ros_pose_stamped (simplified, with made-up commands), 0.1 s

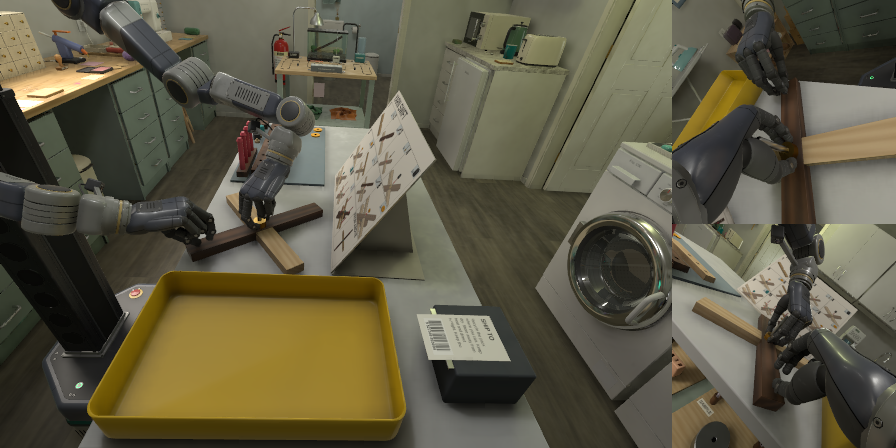R 380 -181 843, 46 21 -86, 78 36 50, 12, tips 15 34 124, 24 60 126, 6 60 125, -10 40 66, -21 39 60. L 485 -104 838, 1 -1 -100, 58 81 0, 20, tips 15 -29 124, 24 -64 125, 6 -64 125, -10 -43 56, -22 -42 51. Base. Camera 615 -716 1276, 6 81 -58, 100 -2 6
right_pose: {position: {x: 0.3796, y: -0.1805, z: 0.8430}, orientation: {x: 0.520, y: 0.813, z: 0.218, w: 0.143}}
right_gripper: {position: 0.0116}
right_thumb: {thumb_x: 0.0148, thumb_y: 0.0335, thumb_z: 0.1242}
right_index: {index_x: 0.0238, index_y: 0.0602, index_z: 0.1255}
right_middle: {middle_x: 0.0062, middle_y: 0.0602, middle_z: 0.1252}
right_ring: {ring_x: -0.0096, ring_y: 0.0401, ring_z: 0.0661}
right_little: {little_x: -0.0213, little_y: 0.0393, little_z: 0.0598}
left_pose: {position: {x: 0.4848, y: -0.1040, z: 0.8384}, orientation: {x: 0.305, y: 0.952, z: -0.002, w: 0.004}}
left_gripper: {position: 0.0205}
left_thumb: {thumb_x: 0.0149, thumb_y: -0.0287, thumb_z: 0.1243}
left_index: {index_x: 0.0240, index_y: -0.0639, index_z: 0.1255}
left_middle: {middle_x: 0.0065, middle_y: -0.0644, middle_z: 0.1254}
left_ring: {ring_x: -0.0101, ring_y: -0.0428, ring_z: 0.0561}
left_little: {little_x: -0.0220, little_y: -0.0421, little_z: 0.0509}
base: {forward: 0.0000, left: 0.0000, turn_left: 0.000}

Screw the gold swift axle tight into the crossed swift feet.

right_pose: {position: {x: 0.3791, y: -0.1801, z: 0.8376}, orientation: {x: 0.520, y: 0.814, z: 0.216, w: 0.141}}
right_gripper: {position: 0.0219}
right_thumb: {thumb_x: 0.0158, thumb_y: 0.0230, thumb_z: 0.1261}
right_index: {index_x: 0.0233, index_y: 0.0605, index_z: 0.1249}
right_middle: {middle_x: 0.0062, middle_y: 0.0600, middle_z: 0.1250}
right_ring: {ring_x: -0.0096, ring_y: 0.0403, ring_z: 0.0665}
right_little: {little_x: -0.0210, little_y: 0.0394, little_z: 0.0601}
left_pose: {position: {x: 0.4843, y: -0.1044, z: 0.8395}, orientation: {x: 0.304, y: 0.953, z: -0.001, w: 0.003}}
left_gripper: {position: 0.0066}
left_thumb: {thumb_x: 0.0148, thumb_y: -0.0317, thumb_z: 0.1233}
left_index: {index_x: 0.0230, index_y: -0.0629, index_z: 0.1245}
left_middle: {middle_x: 0.0055, middle_y: -0.0624, middle_z: 0.1244}
left_ring: {ring_x: -0.0106, ring_y: -0.0423, ring_z: 0.0565}
left_little: {little_x: -0.0220, little_y: -0.0411, little_z: 0.0509}
base: {forward: 0.0000, left: -0.0001, turn_left: 0.000}
